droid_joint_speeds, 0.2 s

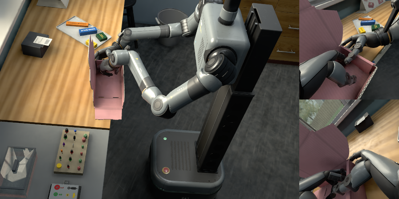R joints 3 33 -13 91 93 -37 25, 572 -170 806, 9 97 -24, 96 -15 -23, 58, tips 33 -6 123, 28 93 125, 6 44 76, -13 40 67. L joints 37 13 -59 87 29 -63 54, 509 -137 794, -28 -23 -93, -91 36 18, 57, tips 22 -28 124, 28 -95 126, 6 -109 124, -12 -32 89. Torso joints 657. Base. Camera 445 1206 2095, -8 -67 -74, -99 -1 11

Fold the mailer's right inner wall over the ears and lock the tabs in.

[0.02, 0.04, -0.03, 0.02, -0.04, 0.00, 0.10, 0.54, 0.005, 0.007, -0.002, 0.000, 0.000, 0.000, 0.000, 0.000, -0.005, 0.000, 0.000, 0.000, 0.09, -0.02, 0.02, -0.05, 0.17, -0.11, 0.00, 0.42, 0.000, 0.000, 0.000, 0.005, -0.035, -0.013, 0.000, 0.029, 0.001, 0.000, 0.000, 0.000, 0.001, 0.000, 0.000, 0.00]
